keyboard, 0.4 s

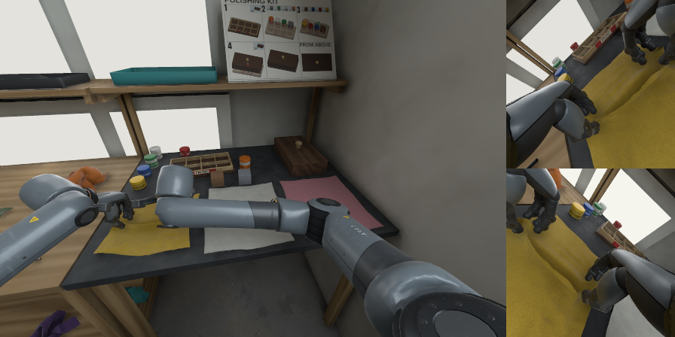R -228 446 440, -1 100 1, -34 -1 94, 25, tips 18 32 121, 25 66 123, 6 81 124, -14 68 121. L -397 446 411, 0 100 2, 0 1 -100, 19, tips 17 -31 123, 25 -63 124, 6 -71 125, -14 -62 121. Base. Head -25 32. Camera 462, 0 53 85, 100 0 0

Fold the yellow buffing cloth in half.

R> r2 w1 x19 thumb 1 10 -2 index 0 -6 -2 middle 0 -5 -1 L> r1 x19 thumb 2 -16 -5 index -1 10 -2 middle 0 6 -2
